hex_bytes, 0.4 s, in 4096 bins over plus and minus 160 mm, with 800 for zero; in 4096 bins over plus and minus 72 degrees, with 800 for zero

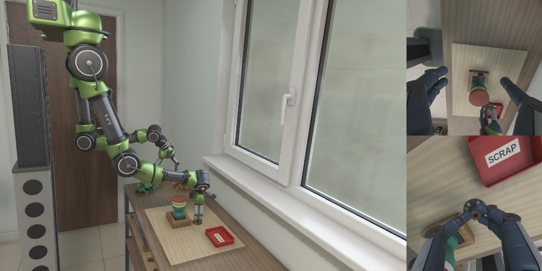R 13 671 1167, 0 100 0, 9 0 -100, 8, tips 0 -13 145, 12 11 146, -12 13 147. L -171 520 1349, 0 100 0, 90 0 44, 95, tips 0 57 145, 12 -55 147, -12 -56 147. Base. Camera 1526, 1 22 98, 100 -6 0

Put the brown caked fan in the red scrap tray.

8FF8917EA800800800FFF8008008008008008008008008008008008008008008003E1800800800800800800800800800800800800
